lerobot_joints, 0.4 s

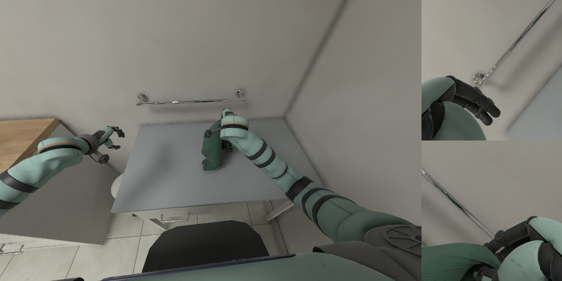R joints 34 19 -32 117 27 -114 88, 509 -111 473, 38 -4 -92, 91 -16 38, 2, tips 17 34 103, 22 49 105, 4 48 105. L joints 13 69 -19 120 49 -53 55, 479 321 444, 34 -6 -94, -92 16 -35, 35, tips 13 -16 104, 18 -63 106, 3 -63 105. Torso joints 363. Base. Head -6 49. Camera 84 -6 881, 64 -7 -77, -10 -99 0
{"right_j1.pos": 34.3, "right_j2.pos": 19.2, "right_j3.pos": -32.3, "right_j4.pos": 116.8, "right_j5.pos": 26.6, "right_j6.pos": -113.6, "right_j7.pos": 88.0, "right_grip.pos": 3, "right_thumb_x.pos": 16.8, "right_thumb_y.pos": 33.8, "right_thumb_z.pos": 102.6, "right_index_x.pos": 22.5, "right_index_y.pos": 48.6, "right_index_z.pos": 105.4, "right_middle_x.pos": 4.5, "right_middle_y.pos": 48.4, "right_middle_z.pos": 105.4, "left_j1.pos": 12.6, "left_j2.pos": 69.1, "left_j3.pos": -18.5, "left_j4.pos": 120.0, "left_j5.pos": 49.0, "left_j6.pos": -52.9, "left_j7.pos": 55.5, "left_grip.pos": 43, "left_thumb_x.pos": 12.9, "left_thumb_y.pos": -15.5, "left_thumb_z.pos": 104.2, "left_index_x.pos": 17.5, "left_index_y.pos": -62.7, "left_index_z.pos": 105.5, "left_middle_x.pos": 3.4, "left_middle_y.pos": -63.0, "left_middle_z.pos": 105.4, "t1.pos": 363.1, "forward.pos": 0.0, "left.pos": 0.0, "turn_left.pos": 0.0, "pan.pos": -5.7, "tilt.pos": 48.7}

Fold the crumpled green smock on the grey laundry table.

{"right_j1.pos": 38.0, "right_j2.pos": 24.4, "right_j3.pos": -33.8, "right_j4.pos": 122.7, "right_j5.pos": 24.4, "right_j6.pos": -106.8, "right_j7.pos": 83.5, "right_grip.pos": 1, "right_thumb_x.pos": 16.4, "right_thumb_y.pos": 55.3, "right_thumb_z.pos": 92.1, "right_index_x.pos": 16.8, "right_index_y.pos": 32.0, "right_index_z.pos": 97.1, "right_middle_x.pos": 4.3, "right_middle_y.pos": 38.6, "right_middle_z.pos": 100.2, "left_j1.pos": 12.6, "left_j2.pos": 69.1, "left_j3.pos": -18.5, "left_j4.pos": 120.0, "left_j5.pos": 48.9, "left_j6.pos": -52.9, "left_j7.pos": 55.4, "left_grip.pos": 43, "left_thumb_x.pos": 13.1, "left_thumb_y.pos": -15.7, "left_thumb_z.pos": 104.2, "left_index_x.pos": 17.5, "left_index_y.pos": -62.7, "left_index_z.pos": 105.6, "left_middle_x.pos": 3.3, "left_middle_y.pos": -63.0, "left_middle_z.pos": 105.4, "t1.pos": 363.5, "forward.pos": 0.1, "left.pos": 0.0, "turn_left.pos": 0.0, "pan.pos": -5.6, "tilt.pos": 48.6}
